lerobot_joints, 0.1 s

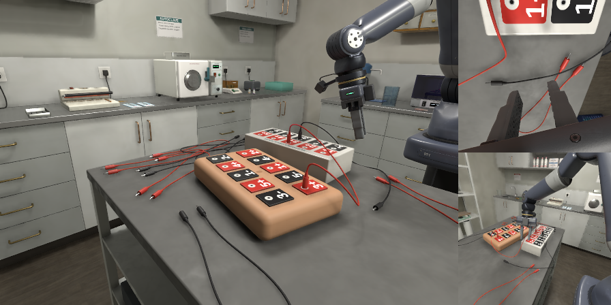R joints 22 40 79 14 73 43, 493 -119 999, -10 29 -95, -95 -32 0, 34. Torso joints 549. Base. Camera 1168 160 1170, -61 -72 -34, -77 64 2
{"j1.pos": 22.1, "j2.pos": 40.2, "j3.pos": 79.0, "j4.pos": 14.2, "j5.pos": 73.4, "j6.pos": 43.5, "grip.pos": 31, "t1.pos": 549.1, "forward.pos": 0.0, "left.pos": 0.0, "turn_left.pos": 0.0}

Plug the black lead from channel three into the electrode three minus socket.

{"j1.pos": 22.6, "j2.pos": 40.3, "j3.pos": 80.0, "j4.pos": 19.6, "j5.pos": 72.8, "j6.pos": 48.9, "grip.pos": 31, "t1.pos": 549.2, "forward.pos": 0.2, "left.pos": 0.0, "turn_left.pos": 0.0}
